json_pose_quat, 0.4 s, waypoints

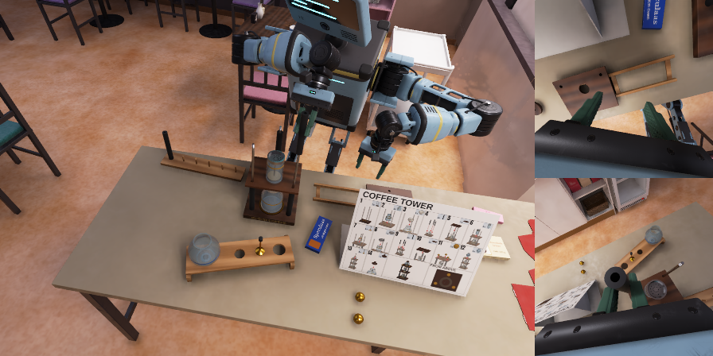R 581 56 438, 63 2 -78, 2 -100 -1, 20. L 378 279 190, 2 0 -100, -25 -97 0, 72. Base. Camera 1260 225 993, -62 -24 -74, -41 91 5
{"right": {"position": [0.581, 0.056, 0.438], "rotation": [0.007, -0.943, -0.010, -0.331], "gripper": 0.020}, "left": {"position": [0.378, 0.279, 0.190], "rotation": [0.000, 0.992, -0.124, 0.011], "gripper": 0.072}, "base": [0.000, 0.000, 0.000]}

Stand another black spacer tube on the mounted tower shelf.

{"right": {"position": [0.581, 0.056, 0.423], "gripper": 0.016}}
